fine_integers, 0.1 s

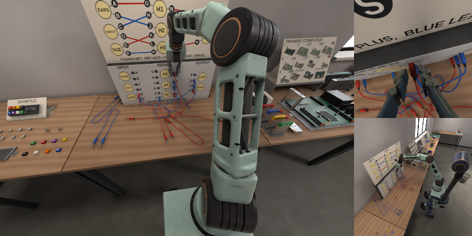R 692 54 247, 38 2 -93, 2 -100 -1, 26. Base. Head -7 47. Camera -1 125 592, 67 -9 -73, -13 -99 0
69167,5375,24740,-30687,-300,-6004,2585,0,0,0,-1273,8255

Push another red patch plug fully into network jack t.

69138,5358,24791,-30675,-294,-6057,2583,0,0,0,-1272,8244
